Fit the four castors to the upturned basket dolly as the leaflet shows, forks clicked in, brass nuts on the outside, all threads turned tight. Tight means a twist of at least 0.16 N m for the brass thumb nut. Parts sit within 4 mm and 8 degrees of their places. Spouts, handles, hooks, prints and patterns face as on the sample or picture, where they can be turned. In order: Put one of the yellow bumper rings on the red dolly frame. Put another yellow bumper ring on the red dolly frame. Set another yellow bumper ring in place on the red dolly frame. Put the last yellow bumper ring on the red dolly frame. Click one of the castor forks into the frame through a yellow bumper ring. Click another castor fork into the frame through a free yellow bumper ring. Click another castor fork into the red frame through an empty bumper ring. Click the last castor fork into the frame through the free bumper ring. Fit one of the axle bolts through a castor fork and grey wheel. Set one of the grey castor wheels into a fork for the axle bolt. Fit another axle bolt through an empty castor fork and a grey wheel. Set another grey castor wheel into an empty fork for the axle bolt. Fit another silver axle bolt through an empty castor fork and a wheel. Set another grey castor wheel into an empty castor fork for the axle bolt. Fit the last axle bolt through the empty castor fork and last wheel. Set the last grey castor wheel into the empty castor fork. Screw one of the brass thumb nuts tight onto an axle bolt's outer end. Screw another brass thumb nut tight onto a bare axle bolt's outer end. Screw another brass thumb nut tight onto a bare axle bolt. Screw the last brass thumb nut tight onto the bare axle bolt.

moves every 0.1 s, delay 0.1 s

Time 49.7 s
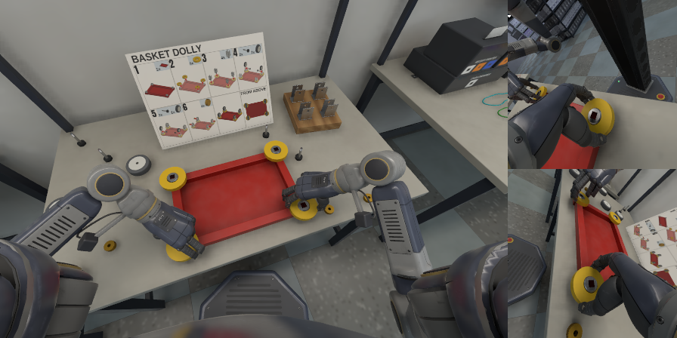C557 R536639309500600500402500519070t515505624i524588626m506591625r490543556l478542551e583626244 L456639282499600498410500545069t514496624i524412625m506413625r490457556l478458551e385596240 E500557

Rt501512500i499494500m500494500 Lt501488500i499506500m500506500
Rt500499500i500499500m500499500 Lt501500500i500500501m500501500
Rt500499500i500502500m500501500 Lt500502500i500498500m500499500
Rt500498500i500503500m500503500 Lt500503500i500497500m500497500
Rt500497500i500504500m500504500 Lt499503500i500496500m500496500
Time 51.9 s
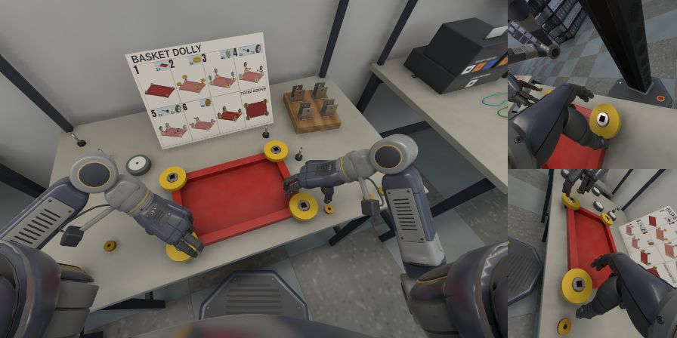C557 R538628313501600500403501525089t515494624i524598626m506599625r490541566l479539560e590622252 L456629282499600499410500545089t515505624i524401626m507401626r490460566l479461559e383593243 E500557

R513468535500515500500t500512500i500489500m500488500e522475534
R514470539501517500500t500511500i500489500m500488500e517476532 L500500499
R515473541501517500500t500511500i500489500m500488500e513478530
R516478542500517500500t500501500i499500500m500499500e509479527
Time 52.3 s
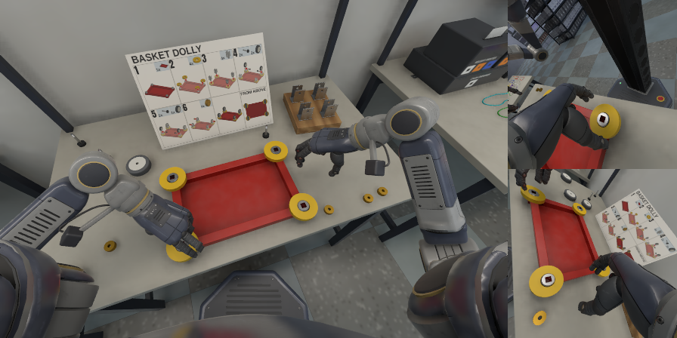C557 R543615329501600500412501547066t515506625i524587626m506587625r490541566l479539560e599612267 L455629282499600499410500545089t515505624i524401626m507401626r490460566l479461559e383593243 E500557

R516484544500517500500t501514499i499495500m500494499r500500498l500500499e506481524
R517490545501517500500t500502500i500497500m500497500r500499500l500500499e503483521
R517496547501517500500t500504500i500497500m500495500l500501500e501486519
R517499548501517500500t499500500m500499500r500500501l500500501e499486519
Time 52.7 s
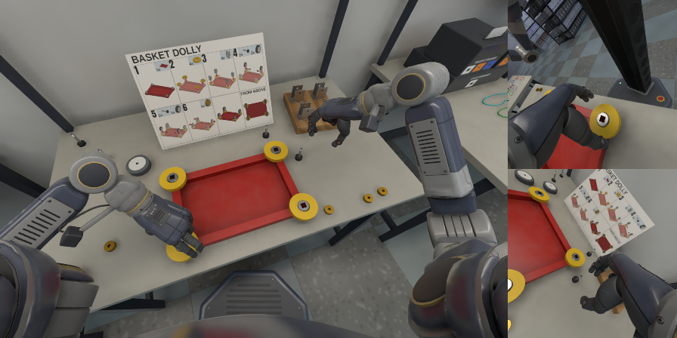C557 R551609349500600500427501568051t515515624i523581626m506581625r490540566l479539559e602603278 L455629281499600499410500545089t515505624i524401626m507401626r490460566l479461559e383593243 E500557

R518500548501517500500t501521496i499491499m500491498r500501498l500500499
R518502548501517499500t500501500i500497500m500498500r500501500l500499500
R518504548501517499500t501512498i500492499m500493499r500500499l500500499
R518507547501517500500t499490501i501502500m500503501r500500501l500500501
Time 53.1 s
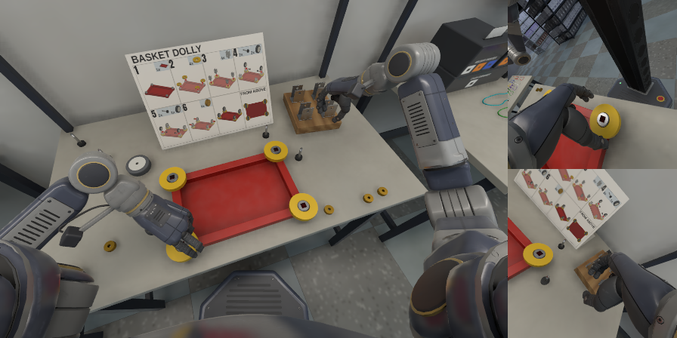C557 R558609370500600499446501584038t515523623i523577625m506576624r490541565l478539559e600597287 L455629281499600499410500545089t515505624i524401626m507401626r490460566l479461559e383593243 E500557

R518510547501517500500
R517513545501517499500e489485520
R516515543501516499500l501500500
R514516536501513499500
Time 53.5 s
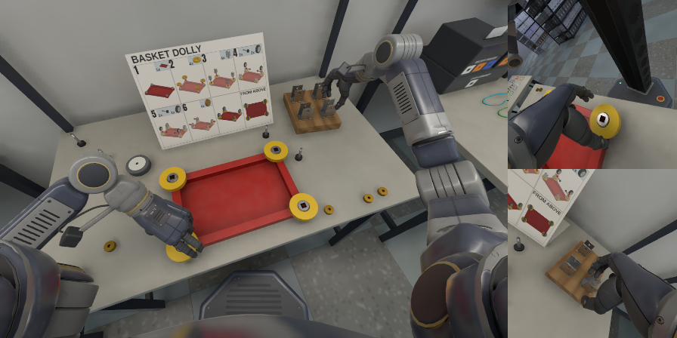C557 R565614391500600499469501595046t515516624i524578625m506578625r490540566l478539560e595591296 L455629281499600499410500545089t515505624i524401626m507401626r490460566l479461559e383593242 E500557

R511517526501510499500
R507515515501506499500
R504512506
R501508500500501500500
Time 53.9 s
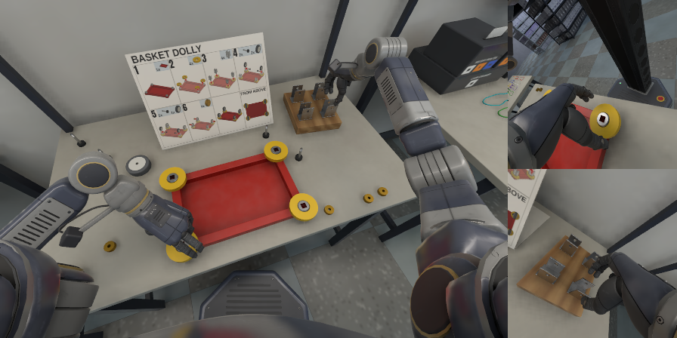C557 R569620401500600500481500598047t514516624i524578625m506578625r490540566l479539560e590587302 L455629281499600499410500545089t515505624i524401626m507401626r490460566l479461559e383593242 E500557

hold
hold
hold
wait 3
R501502499
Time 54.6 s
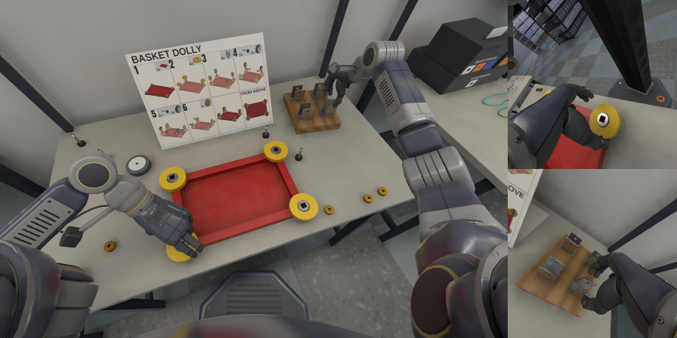C557 R569622401500600500482500598047t514516624i524578625m506578625r490540566l479539560e590588302 L455629281499600499410500545089t515505624i524401626m507401626r490460566l479461559e383593242 E500557

R501506499
R500512499
R500516499501499500500
R501518500
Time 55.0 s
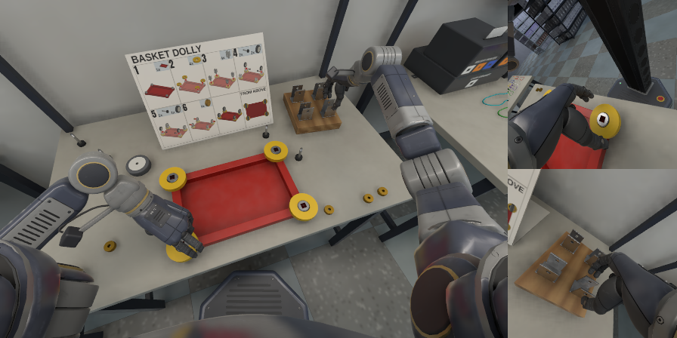C557 R569626401500600500482500598047t514516624i524578625m506578625r490540566l479539560e589589301 L455629281499600499410500545089t515505624i524401626m507401626r490460566l479461559e383593242 E500557

R501518499
R500513499
R500508499
R500503499
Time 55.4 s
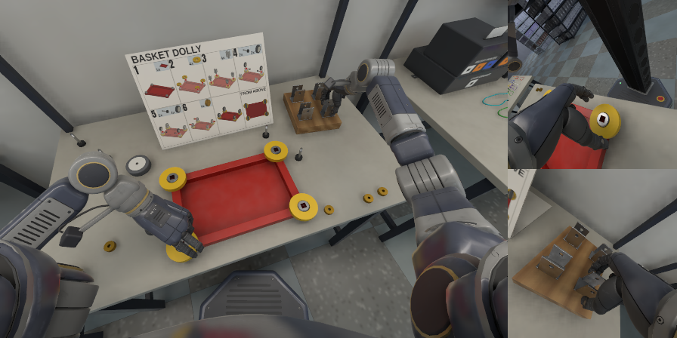C557 R570633402500600500481500598047t514516624i524578625m506578625r490540566l479539560e588592300 L455629281499600499410500545089t515505624i524401626m507401626r490460566l479461559e383593242 E500557

hold
hold
Rt501504500i500496500m500496500
Rt501512500i500488500m500488500
Rt501512499i499495499m500495499r500500499l500500499
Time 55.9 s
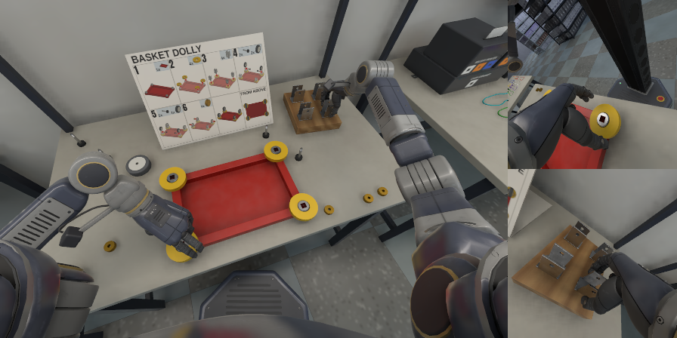C557 R570633402500600500481500598046t515516624i524577625m506577625r490540566l479539560e588593300 L455629281499600499410500545089t515505624i524401626m507401626r490460566l479461559e383593242 E500557

Rt500501500i500498500m500498500r500499500l500500501
Rt500501500i500498500m500498500l500500501
Rt501520495i499487498m500488497r500500499l500500499
Rt504538484i498478493m499480492r500500497l501500497
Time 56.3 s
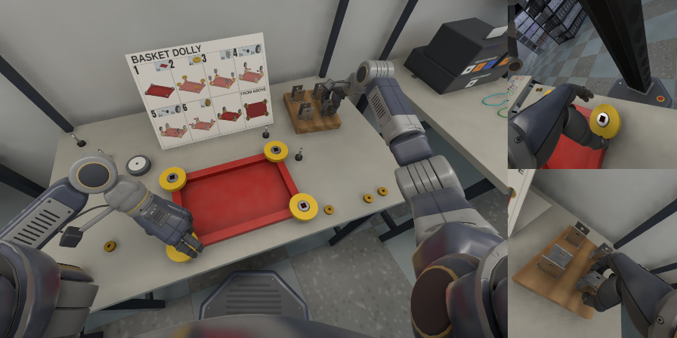C557 R570633402500600500481500598032t515523624i524570625m506570625r490540566l479539560e588593300 L455629281499600499410500545089t515505624i524401626m507401626r490460566l479461559e383593242 E500557

Rt506546477i497475491m499477489
Rt506544478i497476491r500500497l501501497
Rt506544478i497475491m499476490r500500497
R500499499t505541481i497477492m498478491l500500498
Rt504536485i497480494m498481493r500500497l500500498
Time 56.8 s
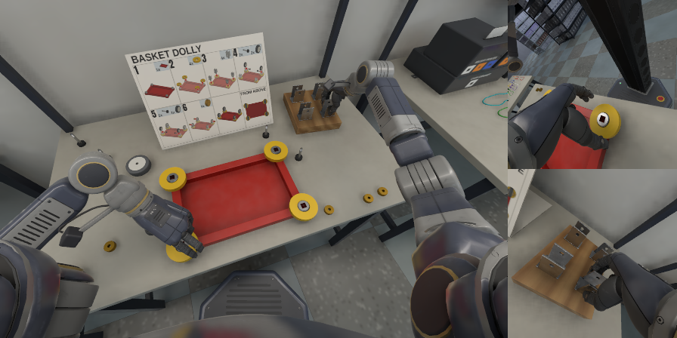C557 R570633402500600500481500598026t515527624i524568625m507568625r490540562l479540556e588593300 L455629281499600499410500545089t515505624i524401626m507401626r490460566l479461559e383593242 E500557

Rt503529489i497484495m498485494l500500498
Rt502521493i498488497m500489496r500501497l500501498
R500496499t501512497i499492498m500493498r500501497l500501498
R500492499t501508499i500495499m500496499l500501498
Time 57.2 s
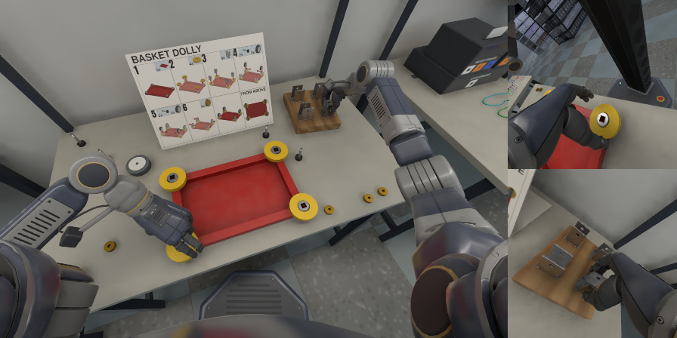C557 R570633402500600500481500598027t515526624i523568625m506568625r490540559l479540554e588592300 L455629281499600499410500545089t515505624i524401626m507401626r490460566l479461559e383593242 E500557

R500484499t501507499i500496499r500501498l500501498
R499477498500499500500t501512497i500494498m500495498r500501499
R497472496500495500500t502520495i499491498m500491497r499502500e506488503
R494470493500491500500t502526492i498488497m500488496r499502500e507487503
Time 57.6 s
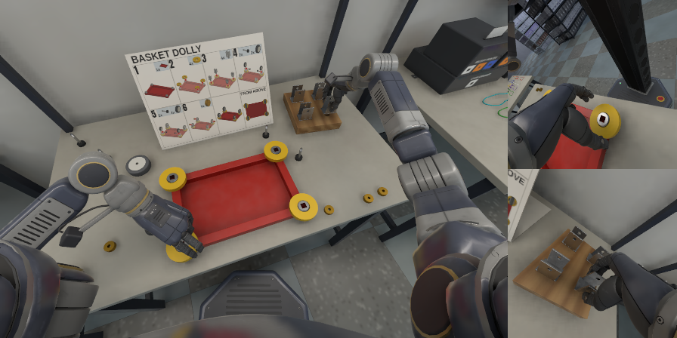C557 R569629402500600500481500598029t515524625i524568625m506568625r490541556l478541551e589591301 L455629281499600498410500545089t515505624i524401626m507401626r490460566l479461559e383593242 E500557

R491470490500487500500t503531488i498485495m500486494
R488470489500484500500t503530489
R486471488500482500500i498483495m499485494
R486471488500481500500i498484496
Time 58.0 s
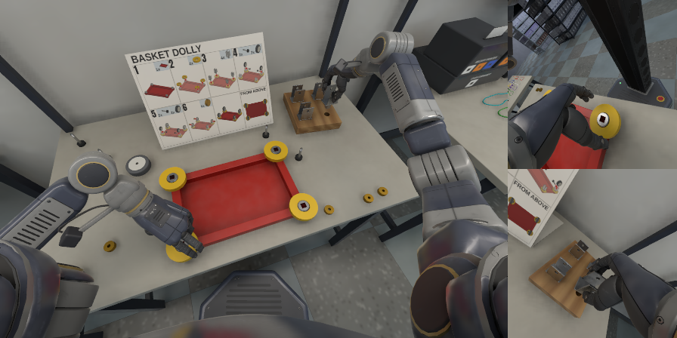C557 R566615398500600500463500593027t515526624i524568625m507568625r490543556l478541551e591586302 L455629281499600499410500545089t515505624i524401626m507401626r490460566l479461559e383593242 E500557

R485473486500481500500t502528490i498485496r500500499
R484475485500481500500t502525492i498486497m499487496
R482481484500481500500t502522494i499488497m500489497
R479487482499481500500t501519495i499489497m500490497
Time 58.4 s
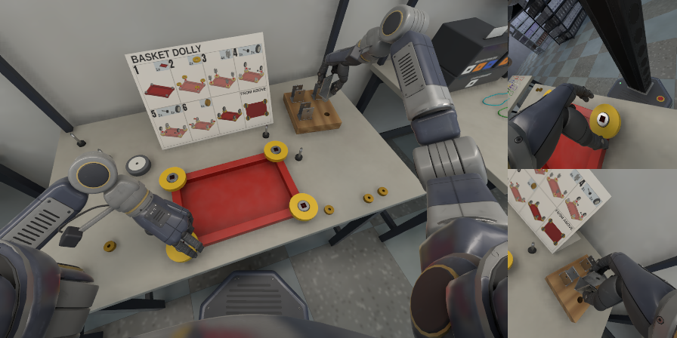C557 R559603392501600501438500578027t515526624i524568626m506568625r490543556l478541551e591581304 L455629281499600498410500545089t515505624i524401626m507401626r490460566l479461559e383593242 E500557

R477493480499481500500t501515496i499491497m500492497
R476497479500481500500t501511497i499494498m500494497
R475499478500481500500t501510498i499495499m500495498e497502501
R474499477499481501500t501514497i499493499m500494498e496501501
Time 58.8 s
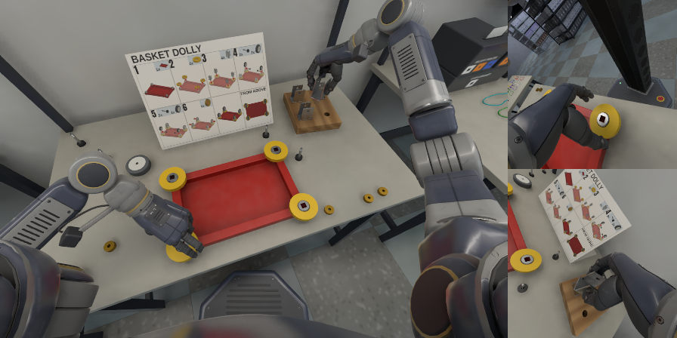C557 R549600385501600501418500557028t515524624i524567625m506568625r490543556l478541551e590581305 L455629281499600498410500545089t515505624i524401626m507401626r490460566l479461559e383593242 E500557

R475499477499482500500t502522494i499490498m499490497r500500501
R475500478500481500500t502528491i499487496m499487495
R475501478500481500500t502525492m499488495
R475501478500481500500t502523493m500488496r500501499
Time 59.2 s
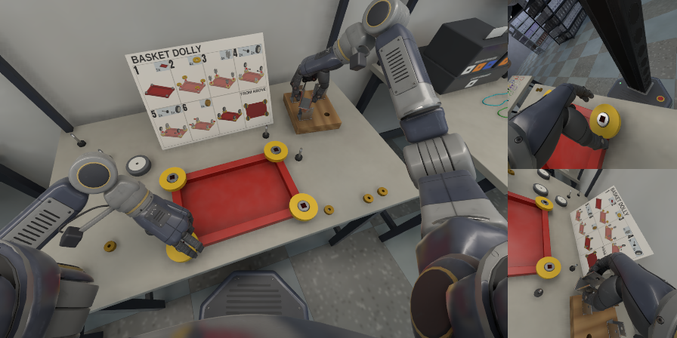C557 R538600375501600501405501532027t515525624i524568626m506568625r490543556l478541551e587582305 L455629281499600499410500545089t515505624i524401626m507401626r490460566l479461559e383593242 E500557

R477505479499481500500t502522494i498489497m500489496
R478510481499481500500t502521494
R480516482500482500500t502520495i498490498m499490497
R482520483500482501500t502519495i499491498m499491497
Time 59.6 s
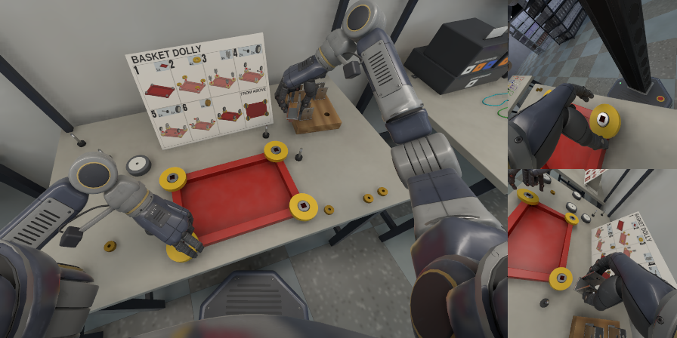C557 R528603367501600500400501503027t515525624i524567625m507567625r490543556l478541551e583584307 L455629281499600499410500545089t515505624i524401626m507401626r490460566l479461559e383593242 E500557

R484522484500482501500t502518496
R485523486500483500500t501516496i499492498m500492497
R488523489500487500500t501514497m500493498e492505501
R491521492500491500500t501513497i499493498e495504500
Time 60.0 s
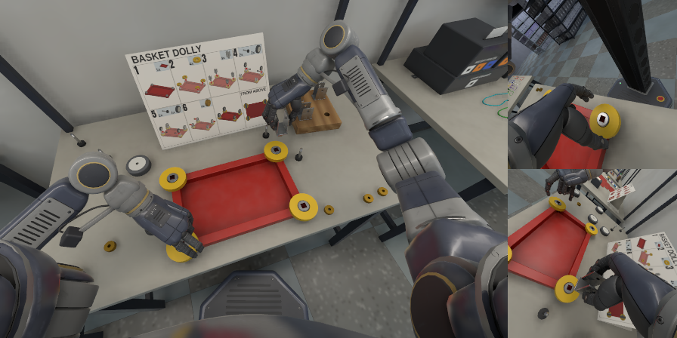C557 R520613360500600501403500476028t515524625i524567626m506567626r490543556l478541551e578588307 L455629281499600499410500545089t515505624i524401626m507401626r490460566l479461559e383593242 E500557

R496515495500495500500t501512497i500494498m500494498
R499509497t501511498
R501504498
R501500499500500500500t501516496i499492498m499492497
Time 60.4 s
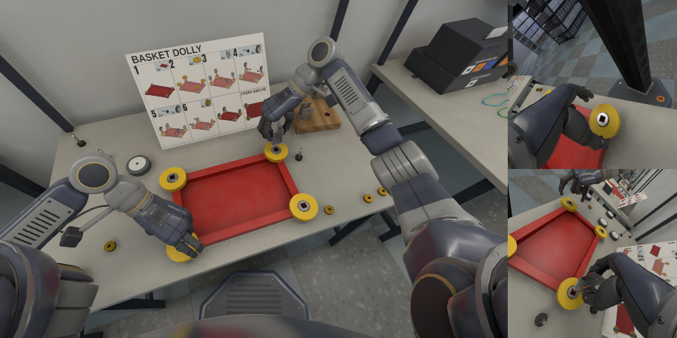C557 R517620358500600500405501467028t515524625i524567625m507568626r490543556l478541551e577590306 L455629281499600499410500545089t515505624i524401626m507401626r490460566l479461559e383593242 E500557

Rt502519495
Ri499492498m499491497
R500499499t502520495i499491498
hold
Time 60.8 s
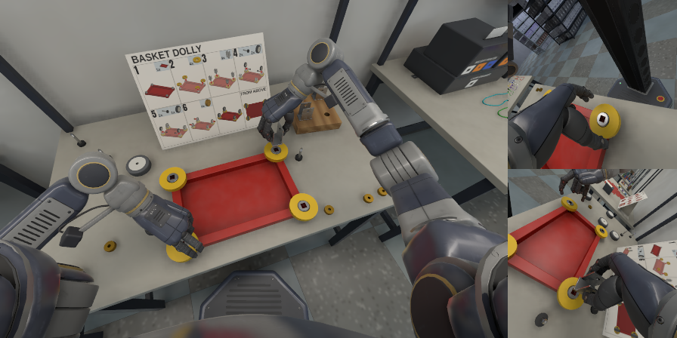C557 R518620358500600500405501467028t515524625i524567625m506567626r490543556l478541551e577590306 L455629281499600499410500545089t515505624i524401626m507401626r490460566l479461559e383593242 E500557

Rt502519495
Rt502518495
hold
Rt501516496i498492498m500492497
hold
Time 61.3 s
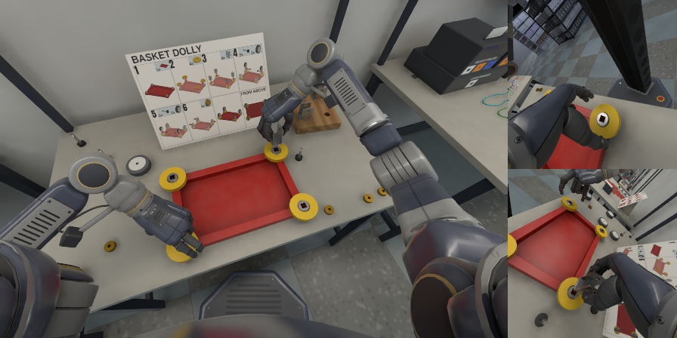C557 R517620358500600500405501467028t516525625i524567626m506567626r490543556l478541551e577590306 L455629281499600499410500545089t515505624i524401626m507401626r490460566l479461559e383593242 E500557

Ri499492498
hold
Rt501517496i499491498
hold
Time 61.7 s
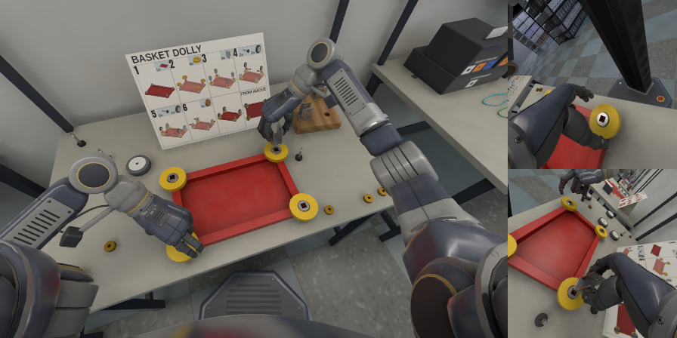C557 R517620358500600500405501467028t516524625i524568626m506567626r490543556l478541551e577590306 L455629281499600499410500545089t515505624i524401626m507401626r490460566l479461559e383593242 E500557

hold
R502500498
R503502497501500501500t501515496i499492498
R505505496502500501500
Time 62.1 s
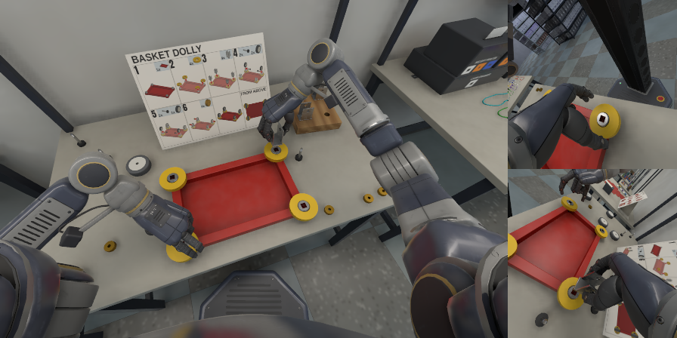C557 R518620358500600501405500467028t516524625i524567626m506567626r490543556l478541551e577591306 L455629281499600498410500545089t515505624i524401626m507401626r490460566l479461559e383593242 E500557

R506506496502500501500i499493498m500493497
R505507497
R503507498501500501500t501518495i499492498m499492497
R502507498t501520495i499490498m499490497
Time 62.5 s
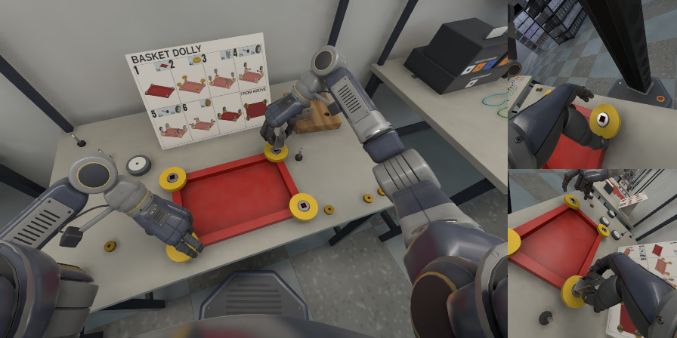C557 R520624357499600503405500467028t516524624i524567625m507567625r490543556l478541551e579594304 L455629281499600499410500545089t515505624i524401626m507401626r490460566l479461559e383593242 E500557

R501506499t502523493i499489497m499489496
R500503499
R500502499t501521494m500490496
Rt501520495i499490498
